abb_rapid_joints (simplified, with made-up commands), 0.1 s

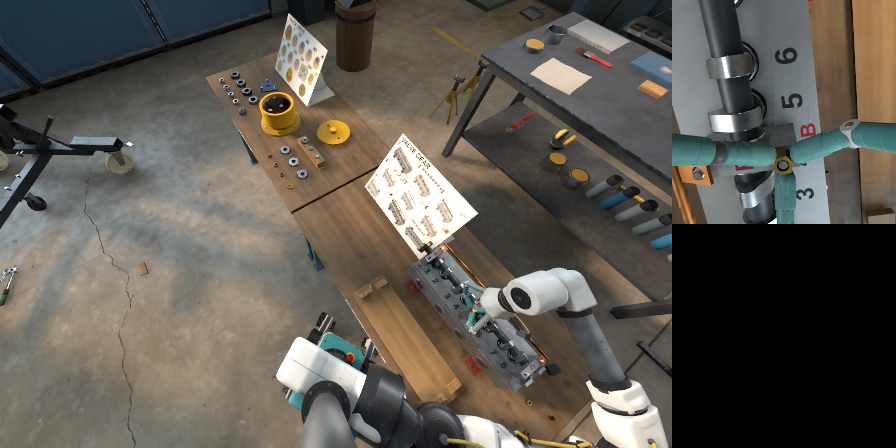R joints 84 77 -68 122 -85 102 114, 383 -303 167, 0 1 -100, -36 93 1, 13, tips 0 -13 166, 12 5 167, -10 7 167. Torso joints 302. Base. Camera 96 19 1007, 39 21 -90, 46 -89 -1
MoveAbsJ [84.5,76.6,-67.5,121.6,-84.9,102.1,113.8], v10, fine, tool0;
g_MoveTo 12.8;
Set_thumb [0.0,-13.0,166.1];
Set_index [11.6,5.3,167.1];
Set_middle [-10.4,7.3,167.5];
Set_torso [302.2];
Set_base [0.0,0.0,0.0];

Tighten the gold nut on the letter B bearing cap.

MoveAbsJ [84.5,76.6,-67.5,121.7,-85.0,102.1,113.8], v10, fine, tool0;
g_MoveTo 23.4;
Set_thumb [0.0,-18.9,166.1];
Set_index [16.6,9.3,167.2];
Set_middle [-16.4,10.3,167.5];
Set_base [0.0,-0.1,0.0];
